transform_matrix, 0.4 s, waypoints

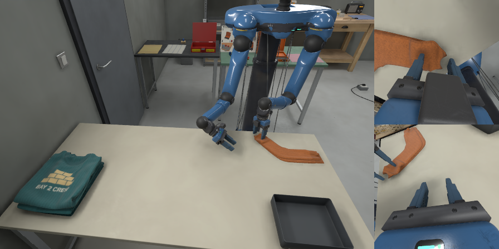R 553 -269 56, 26 81 -53, 95 -30 0, 45. L 401 -84 21, 10 2 -100, -82 -56 -9, 61. Base. Camera 1444 -433 907, -78 -9 -62, -9 100 -3
right matrix: 0.159 0.953 0.259 0.553 0.507 -0.304 0.807 -0.269 0.847 0.003 -0.531 0.056; gripper: 0.045
left matrix: 0.557 -0.825 0.098 0.401 -0.830 -0.558 0.017 -0.084 0.041 -0.090 -0.995 0.021; gripper: 0.061
base: 0.000 0.000 0.000

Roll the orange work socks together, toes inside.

left matrix: 0.557 -0.825 0.098 0.402 -0.830 -0.558 0.017 -0.084 0.041 -0.090 -0.995 0.019
